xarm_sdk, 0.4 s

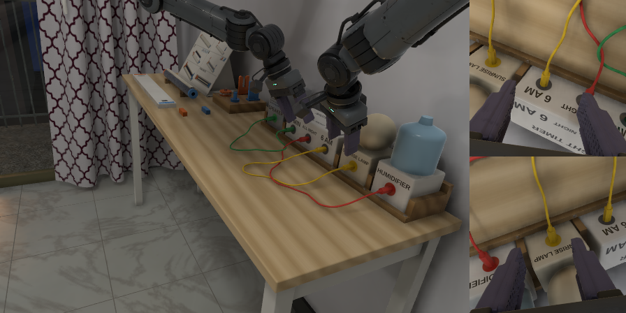R 358 -142 135, 43 22 -88, 2 97 25, 51. L 360 24 135, 41 -29 -86, 2 95 -31, 67. Base. Camera -188 -661 415, 43 80 -43, 89 -44 7
right.set_servo_cartesian([358.3, -142.2, 134.7, 164.0, 24.2, 172.1])
right.set_gripper_position(457)
left.set_servo_cartesian([359.9, 23.9, 134.6, -160.1, 23.5, -172.8])
left.set_gripper_position(608)
base.move(0.0, 0.0, 0.0)

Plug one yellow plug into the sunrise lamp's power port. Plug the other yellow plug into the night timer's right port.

right.set_servo_cartesian([334.6, -150.0, 158.9, 164.0, 24.1, 172.2])
right.set_gripper_position(680)
left.set_servo_cartesian([337.5, 31.3, 158.9, -160.1, 23.4, -172.8])
left.set_gripper_position(682)
base.move(0.2, 0.0, 0.0)
